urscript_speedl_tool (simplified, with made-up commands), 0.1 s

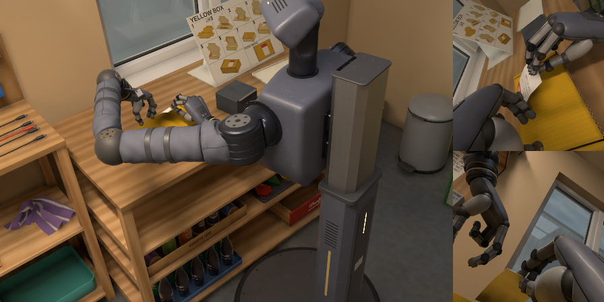R -233 922 1432, -69 32 64, -21 -95 24, 0, tips 16 44 123, 24 55 125, 6 56 124, -10 42 56, -22 42 51. L -333 928 1387, 0 100 0, -54 0 -84, 32, tips 15 -23 125, 23 -70 125, 6 -71 125, -10 -40 66, -21 -39 60. Base. Camera 1064, -4 62 79, 100 6 0

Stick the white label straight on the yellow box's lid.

right: speedl(in_tool([-0.004, -0.041, 0.008, 0.02, 0.01, 0.05]), a=5)
right: rq_move(255)
right: set_thumb([0.000, 0.000, 0.000])
right: set_index([0.000, 0.000, 0.000])
right: set_middle([0.000, 0.000, 0.000])
right: set_ring([0.000, 0.000, 0.000])
right: set_little([0.000, 0.000, 0.000])
left: speedl(in_tool([0.005, -0.014, 0.002, 0.00, 0.00, 0.00]), a=5)
left: rq_move(171)
left: set_thumb([0.000, 0.000, 0.000])
left: set_index([0.000, 0.000, 0.000])
left: set_middle([0.000, 0.000, 0.000])
left: set_ring([0.000, 0.000, 0.000])
left: set_little([0.000, 0.000, 0.000])
set_base([0.000, 0.000, 0.00])
